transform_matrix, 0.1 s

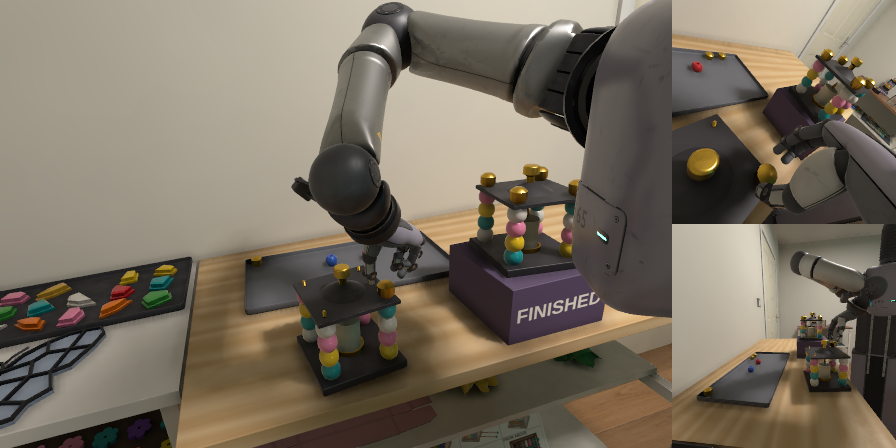R 306 -161 977, 20 -20 -96, -70 -71 0, 34, tips 13 16 104, 20 63 105, 5 62 105, -8 35 51. Base. Camera 255 316 1239, 22 -91 -36, -98 -20 -9
matrix: 0.683 -0.703 0.200 0.306 -0.674 -0.711 -0.199 -0.161 0.282 0.001 -0.959 0.977; gripper: 0.034; thumb: 0.013 0.016 0.104; index: 0.020 0.063 0.105; middle: 0.005 0.062 0.105; ring: -0.008 0.035 0.051
base: 0.000 0.000 0.000

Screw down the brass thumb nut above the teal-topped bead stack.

matrix: 0.820 -0.547 0.168 0.306 -0.535 -0.837 -0.111 -0.161 0.201 0.001 -0.980 0.980; gripper: 0.035; thumb: 0.013 0.015 0.104; middle: 0.006 0.063 0.105; ring: -0.008 0.034 0.055
